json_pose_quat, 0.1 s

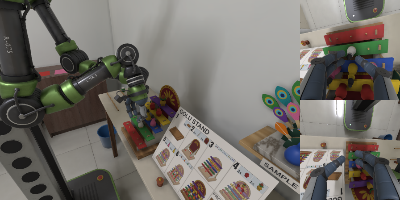R 334 -265 285, -3 17 -99, -16 97 17, 23, tips 0 -20 146, 12 19 146, -12 20 147. L 416 -118 164, -3 -16 -99, 26 95 -16, 24, tips 0 21 145, 12 -20 147, -12 -20 147. Base. Camera 142 -745 666, 41 76 -51, 88 -47 -1
{"right": {"position": [0.334, -0.265, 0.285], "rotation": [0.007, 0.081, -0.993, -0.084], "gripper": 0.023, "thumb": [0.000, -0.020, 0.146], "index": [0.012, 0.019, 0.146], "middle": [-0.012, 0.020, 0.147]}, "left": {"position": [0.416, -0.118, 0.164], "rotation": [0.006, -0.131, -0.988, 0.079], "gripper": 0.024, "thumb": [0.000, 0.021, 0.145], "index": [0.012, -0.020, 0.147], "middle": [-0.012, -0.020, 0.147]}, "base": [0.000, 0.000, 0.000]}

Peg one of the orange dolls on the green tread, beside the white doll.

{"right": {"rotation": [0.006, 0.081, -0.993, -0.083], "middle": [-0.012, 0.020, 0.146]}, "left": {"position": [0.422, -0.098, 0.201], "rotation": [0.003, -0.136, -0.987, 0.084], "gripper": 0.028, "thumb": [0.000, 0.023, 0.145], "index": [0.012, -0.023, 0.147], "middle": [-0.012, -0.022, 0.147]}}
